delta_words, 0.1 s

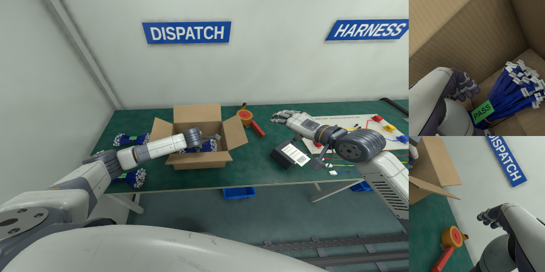R 318 407 371, 2 83 55, -65 -41 64, 96, tips 15 -12 123, 21 106 124, 4 106 125, -13 107 122, -28 104 102. L -36 616 448, 0 100 0, 6 0 -100, 60, tips 15 -9 125, 21 -84 126, 4 -84 125, -12 -85 122, -27 -87 109. Base. Camera 663, 0 77 64, 100 0 0

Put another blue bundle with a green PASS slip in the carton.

R right 0t500500500i500500500r500500500 L up 53 open 1t500500500i500500500m500500500r500500500l500500500 B500500500
